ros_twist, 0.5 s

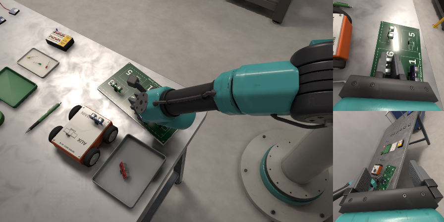R 548 -321 280, 98 6 -20, -7 -83 -56, 94. L 768 -19 48, 57 -59 -57, -72 -69 -1, 15. Camera 706 459 783, -3 -51 -86, -100 6 0

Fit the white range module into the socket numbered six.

right_twist: {linear: {x: 0.000, y: 0.000, z: 0.000}, angular: {x: 0.00, y: 0.00, z: 0.00}}
right_gripper: {position: 0.094}
left_twist: {linear: {x: 0.000, y: 0.000, z: 0.000}, angular: {x: 0.00, y: 0.00, z: 0.00}}
left_gripper: {position: 0.035}
